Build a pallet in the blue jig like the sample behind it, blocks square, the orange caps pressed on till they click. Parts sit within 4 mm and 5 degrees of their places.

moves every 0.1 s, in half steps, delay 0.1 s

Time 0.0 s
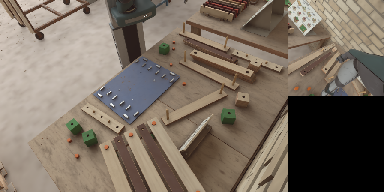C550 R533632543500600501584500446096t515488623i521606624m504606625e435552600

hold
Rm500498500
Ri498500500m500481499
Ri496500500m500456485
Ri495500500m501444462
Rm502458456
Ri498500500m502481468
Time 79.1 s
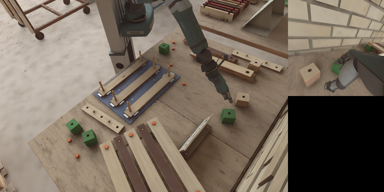C550 R583695400549587502503500400046t515505624i515588626m506543574e514595484

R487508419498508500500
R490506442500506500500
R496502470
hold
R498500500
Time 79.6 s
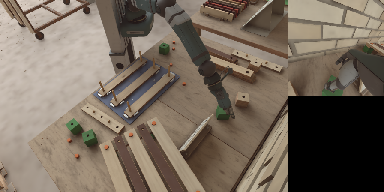C550 R582697382549587499497501400046t515505624i515588626m506543574e513609477

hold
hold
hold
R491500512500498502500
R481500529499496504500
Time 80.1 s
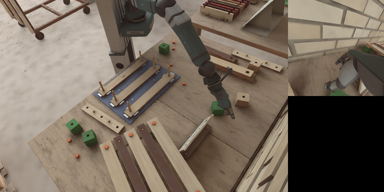C550 R581697382549587499497500400046t515505624i515588626m506543574e513609477

R472498543499494506500
R466500552500494508500
R470500544500494508500
R478500532501496506500
R490500518
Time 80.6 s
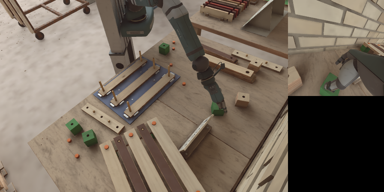C550 R574697392545589500502499400046t515505624i515588626m506543574e510598480

R498502508502498502500
hold
hold
R497510505500498502500
R493524511501496506500
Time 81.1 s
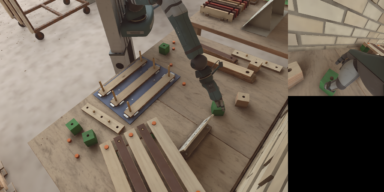C550 R573697394543590501503500400046t515505624i515588626m506543574e510596481

R494536509501496504500
R499540504500498502500
R500536500
R500526500
R500512500
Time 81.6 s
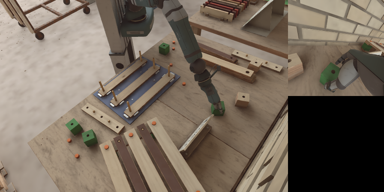C550 R572706396540591502506500400046t515505624i515588626m506543574e511600479

hold
hold
Rt500511500i500489500
hold
Rt500511500i500489500
Rt500498500i500499500
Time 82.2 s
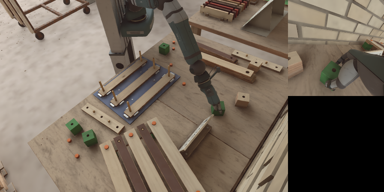C550 R572707396541591502506500400035t515512625i515581626m506543574e511601479

Rt500506499i500492499m500500499
Rt501514498i501484497m500500497
Rt501521497i502479496
Rm500500497
Rt501523496i502478496m500500497
Rt502523496m500500497
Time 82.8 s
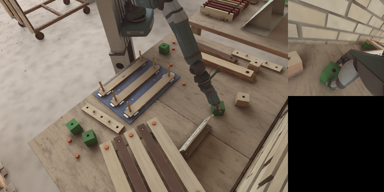C550 R572707396541591502506500400033t515512624i515578625m506544571e511601479

Rm500500497
hold
Rm500500497
R500494500
R500484500m500500497
R500468500
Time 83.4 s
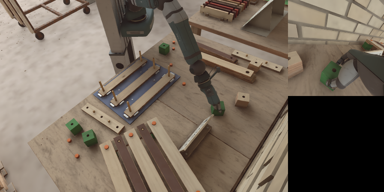C550 R572707395541591502506500400033t515513624i515579625m506544566e511601479

R500456500
R500454500m500501498
R498460502
R500472502
hold
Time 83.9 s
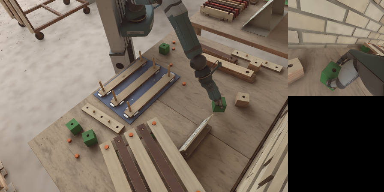C550 R572698396541591502506500400033t515513624i515579625m506544563e510595481

hold
R500500500
hold
R496486499
R492466500
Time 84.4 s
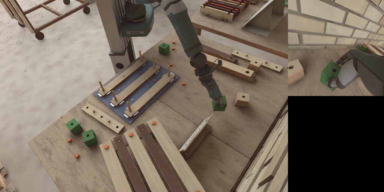C550 R572696396541591502506500400033t515513624i515579625m506545562e510594481

R467454503500504500500
R431456507500510500500
R402464509500514500500
R388472508500516500500
R385478509502516500500
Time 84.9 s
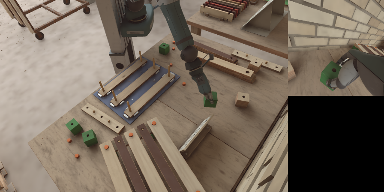C550 R556686396541591499498499400033t515513624i515579625m506545562e503583485

R385480509502516500500
R383482509500518500500
R383482509500518500500t501522497
R384482507500518500500
R384480507500518502500
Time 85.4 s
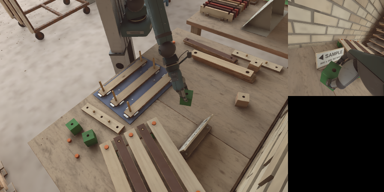C550 R527681398540591492482499402033t515513624i515579625m506545562e490572489

R383480509500520500500
R381480508500520500500
R381482508502522500500
R383482509502522500500
R383482509500522502500
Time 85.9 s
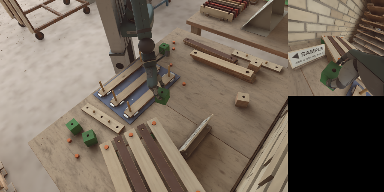C550 R497676399538591485464500407033t515513624i515579625m506545562e478565493

R381480508500522502500
R381480508500522502500
R383482509500522500500
R385488509500522500500
R390496508500520502500
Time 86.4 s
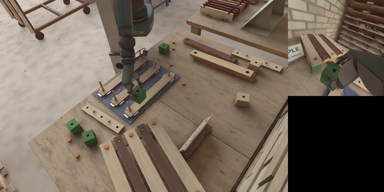C550 R468672400534591477447499415033t514513624i515579625m506545562e467561498

R416512508500516502500
R456532504
R485534501
R496520499
hold
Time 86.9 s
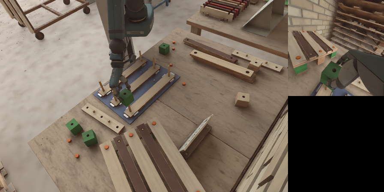C550 R454677401532591474440499420033t514513624i515579625m506545562e461563496

hold
hold
R501508504502500498500
R501516506502502498500
R501520506
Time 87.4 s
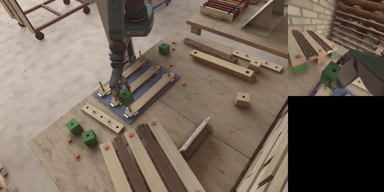C550 R454678402532591475439500421033t514513624i515579625m506545562e461563495

R502518502
R500512500
R500504500
hold
hold
hold
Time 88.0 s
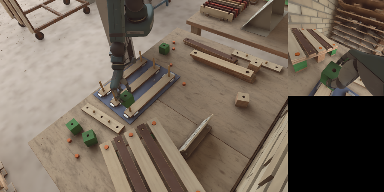C550 R454681402532591475439500421033t514513624i515579625m506545562e461565493

R500518500
R500538500
R500556500500498502500
R500564500501496504500
R502562500501496504500
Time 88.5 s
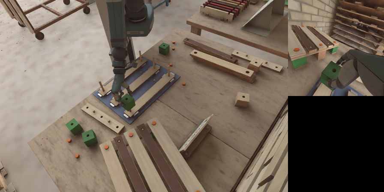C550 R454690402532592475440499420033t514513624i515579625m506545562e460569489

R502556500500496502500
R500542502500498502500
R500530502t501517498i502483498
R500514500t500506500i501494500
R500504500t500499500i500501500
